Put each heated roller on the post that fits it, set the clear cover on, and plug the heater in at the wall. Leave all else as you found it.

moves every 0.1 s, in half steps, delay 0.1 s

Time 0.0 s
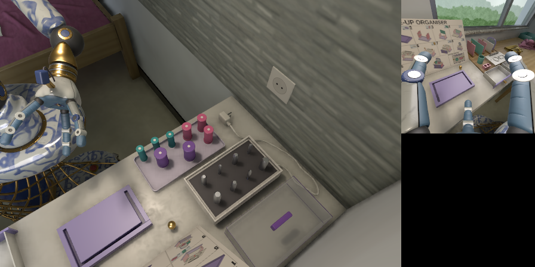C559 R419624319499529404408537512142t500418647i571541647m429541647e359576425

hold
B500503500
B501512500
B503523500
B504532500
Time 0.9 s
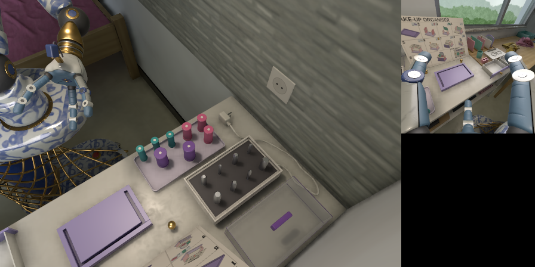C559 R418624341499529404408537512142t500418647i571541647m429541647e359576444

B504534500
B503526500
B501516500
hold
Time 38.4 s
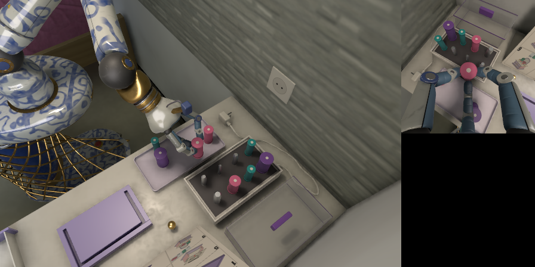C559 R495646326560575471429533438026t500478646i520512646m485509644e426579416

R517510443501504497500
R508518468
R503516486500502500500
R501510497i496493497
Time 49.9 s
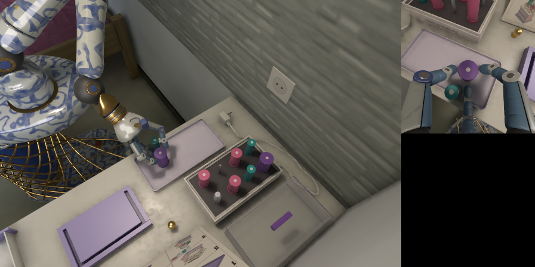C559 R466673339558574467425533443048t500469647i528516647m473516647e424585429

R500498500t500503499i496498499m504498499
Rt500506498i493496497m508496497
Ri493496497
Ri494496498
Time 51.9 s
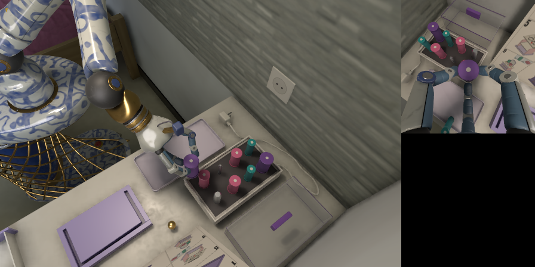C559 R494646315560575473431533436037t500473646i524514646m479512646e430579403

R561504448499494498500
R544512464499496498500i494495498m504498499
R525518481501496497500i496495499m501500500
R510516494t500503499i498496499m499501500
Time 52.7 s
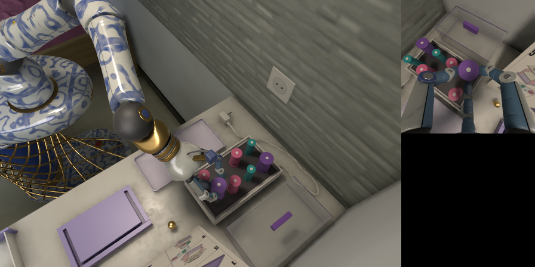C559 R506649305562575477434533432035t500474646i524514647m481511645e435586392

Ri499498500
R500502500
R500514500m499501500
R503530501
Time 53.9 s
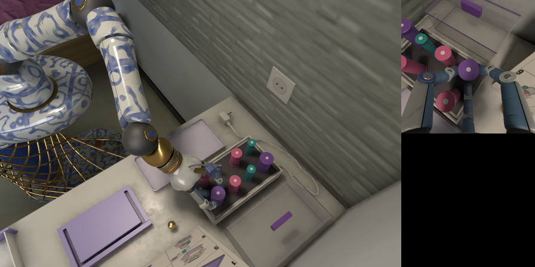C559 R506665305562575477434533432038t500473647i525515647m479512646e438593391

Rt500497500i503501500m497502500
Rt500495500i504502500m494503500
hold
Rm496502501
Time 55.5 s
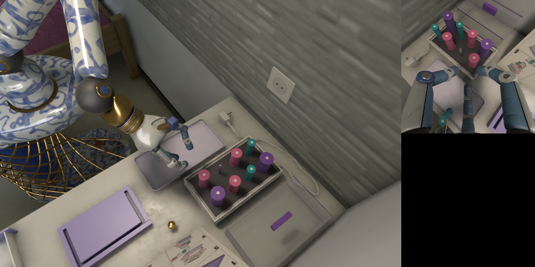C559 R485648326564575484443533425038t500472646i523513646m477513646e424572407

R428502567500486504500t500499501e449464539
R425500568502486506500e444464537
R428504565502488506500i502501501e447468533
R442528553502490504500m500500501e468484522
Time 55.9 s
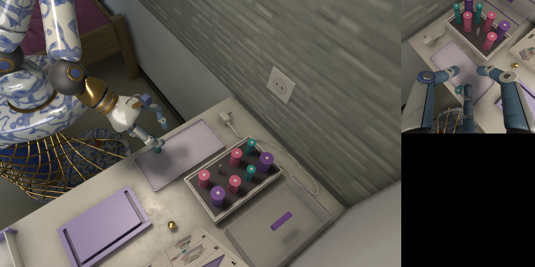C559 R467649343563577491450532419040t500472647i524514646m476514646e409562418

R460550539501492502500e497502508
R478554520e517512499
R492542506501498502500
R498524501
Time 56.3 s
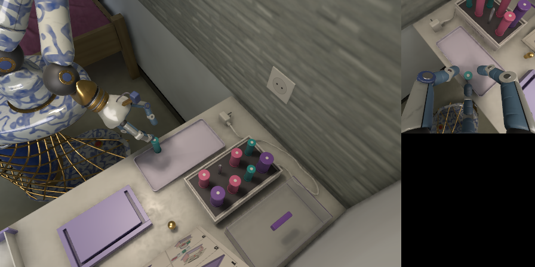C559 R461659348563577494453531417040t500472647i524514647m476514647e411564418

R500508500
hold
hold
R498516501
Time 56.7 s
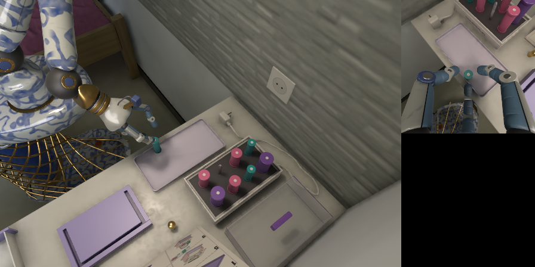C559 R461660348563578494453531417040t500472647i524514647m476514647e412565418

R496534502
R498544501
R497546499t500503500i497498500m503498500
R497540499t500505500i495497500m505497500
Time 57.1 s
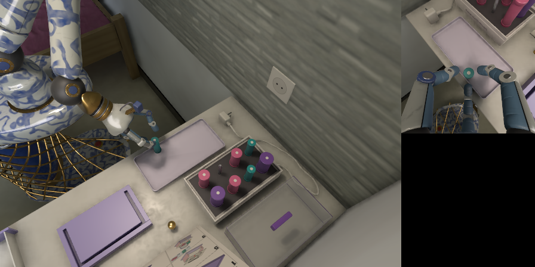C559 R461669348563578494453531417039t500473647i524514647m477514647e418570416

R498532501t500505500i495497500m505497500
R500516500t500505500i495497500m505497500
R500506500t500503499i497498499m503498499
Rt500506498i493496497m507496497
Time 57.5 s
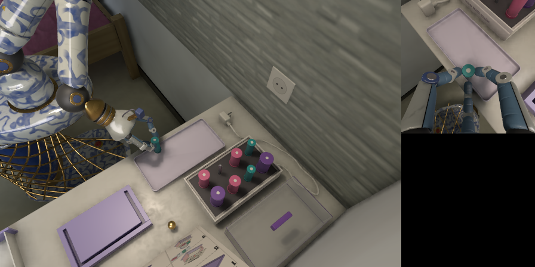C559 R461673348563578494453531417026t500479647i518511647m482510647e422573415

Rt500501499i498499499m502499499
R500498500t500503499i496497498m504498498
Rm502499499
hold
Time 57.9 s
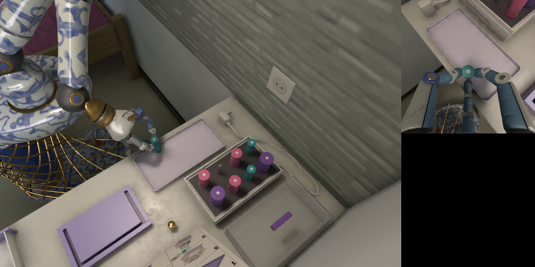C559 R461673349563578494453531417020t500481646i516510646m487508644e422573415

Rt500503499m501499500
R500496500i497496499m501499500
R500476500e486486508
R504452498t500503499e468470511
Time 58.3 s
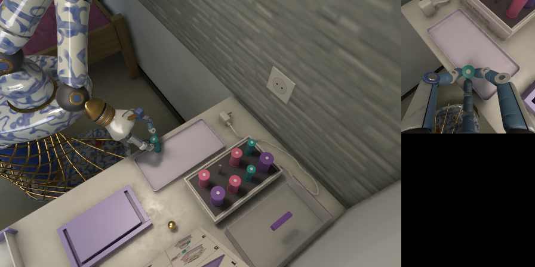C559 R461672348563578494453531417019t500481646i516510646m488507644e421572415

R511432495500502500500t500504499m501500500e451456512
R522416491i497495498e444454511
R539416484500504500500i496495498m502499500e458468509
R555426475500508500500t500505498m502499499e482486503
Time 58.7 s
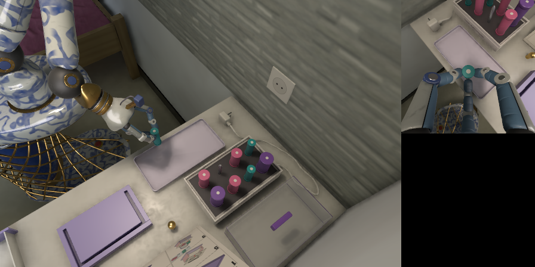C559 R466654346562578493452531418018t500481646i516510646m489507644e410563418

R571446468500510500500e510506498
R582462463500512500500t500504499i497495498m499500500e533522491
R589480458500512500500t500503499i498495499m498501501e548534484
R589494458499512498500t500502499e552542478
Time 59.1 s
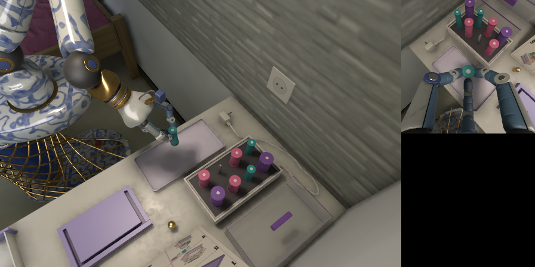C559 R482645338561579488445531423017t500481646i516510646m489506644e416567416

R589500458499512498500i499496499m498501501e553546476
R591502458499512498500t500502499i499497499m498501501e553550471
R585504460501512497500i499498499m498501501e548548469
R574504465501510497500e540544470
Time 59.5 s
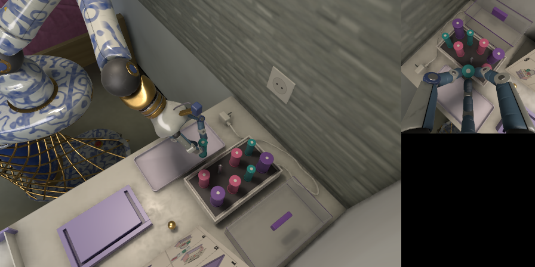C559 R501645329559579483438531428020t500481646i517510647m487507645e427577409

R553512476499508498500i497497498
R529520486t500503499i496496498m501500499
R513516495t500504499i495496498m502499499
R504510498i495495498m503498499
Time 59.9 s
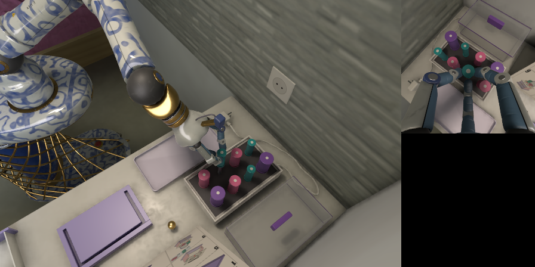C559 R509648325559578480436531430019t500481646i516510646m487507645e432583406

R500504500499500498500t500505498m503498499
Rt500504498i497495498m501500500
Rt500503499i498496499m498501501
Rt500502499i499496499
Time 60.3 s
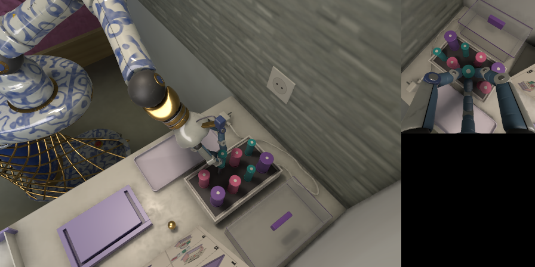C559 R510649325559578480436531430017t500481646i516510646m489506644e432583406

R500502500t500501499i500497499m497502501
R500514500
R500530500t500501500m498501501
R500544500t500503499i496497498m501499499
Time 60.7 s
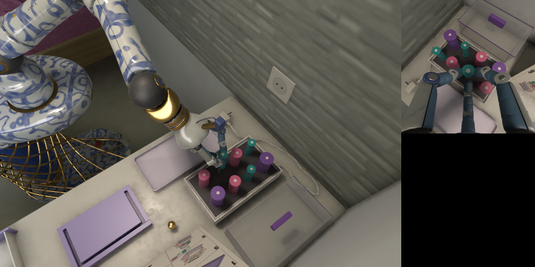C559 R510652325559578480436531430021t500480646i517510646m486508645e433584406

R500552500t500506498i494496497m504498498
R500552500e513526499
R498544501t500504498i496496498m502499499e512524502
R498528501t500501500i499498500m499500501
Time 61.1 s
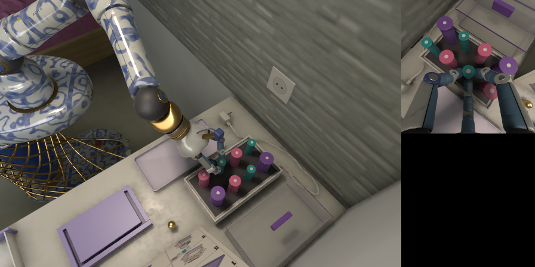C559 R510663325559578480436531430017t500482646i515511646m490506644e435589405

R500512500t500498500i501499500m497501501
Rt500498500i502500500m496502501
Rt500497500i503501500m496502501
Rt500497500i503501500m496502500
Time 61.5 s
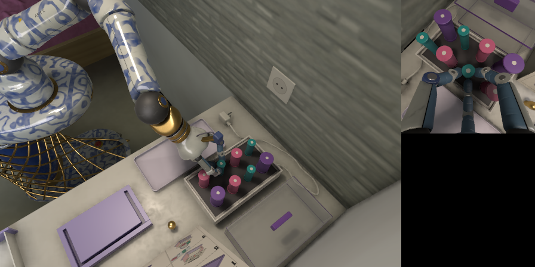C559 R510664325560578480436531430021t500480646i517511646m487508645e435590405

Rt500496500i504502500m496503500
Rm495503501
R500490500m495503501
R500468500t500499500m496502501
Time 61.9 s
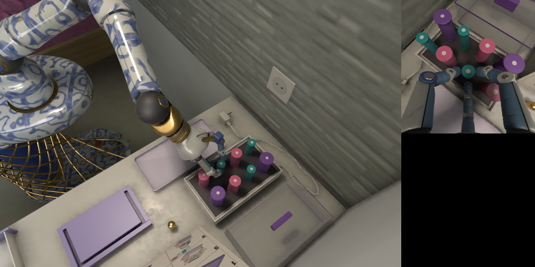C559 R510664325559578480436531430032t500475646i521512646m481511646e435589405

R500442496498500501500i501500500
R501422482493498505500e488478498
R503416462487496510500t500496500i504502500m495503500e497490488
R506438432475492517500t500490500i509505500m491506500e512514471
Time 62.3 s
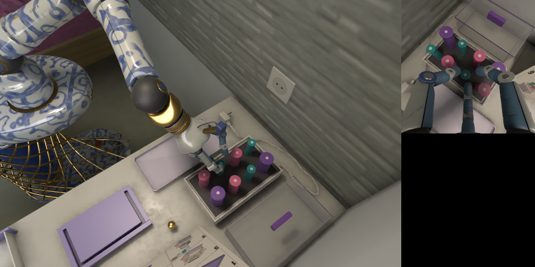C559 R510648321557579477436525427036t500474646i522513646m478513646e433585404

R510464409464488522500t500485500i513507500m487508500e523534458
R509486398460488523500t500483500i515509500m485509500e527546450
R507498397458488524500t500487500i513507500m487507500e525550446
R508506399460488523500t500492500i508505500e522552443
